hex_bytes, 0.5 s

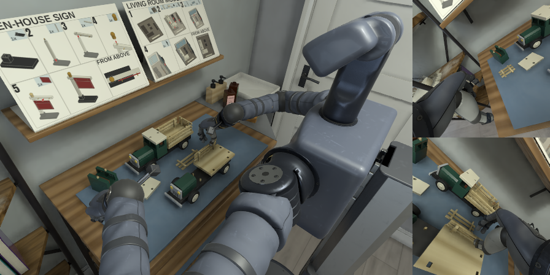R 36 664 793, 4 100 9, -75 -3 66, 19, tips 15 30 125, 24 64 126, 6 64 126, -10 41 66, -21 40 59. L -221 609 387, 2 100 4, 84 0 -54, 50, tips 15 -3 125, 15 -91 126, 6 -43 74, -10 -40 66, -21 -39 59. Base. Camera 820, 3 63 78, 100 -5 0

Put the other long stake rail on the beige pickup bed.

3506C07A77E089343CB79800800800800800800800800800800800800800800800D586B57D27F98F485E7A9800800800800800800800800800800800800800800800800800800
